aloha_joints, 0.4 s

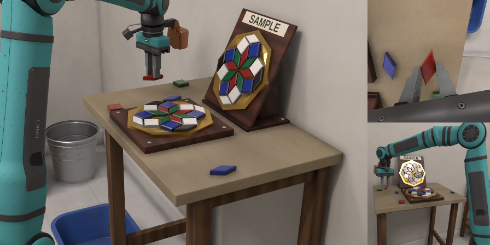R joints -38 9 98 0 72 24, 598 421 71, 0 0 -100, -24 97 0, 25. Camera -67 -995 579, 44 80 -40, 88 -48 1
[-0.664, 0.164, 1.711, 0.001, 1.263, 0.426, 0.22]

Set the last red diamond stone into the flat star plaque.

[-0.561, -0.006, 1.895, 0.004, 1.249, 0.265, 0.00]
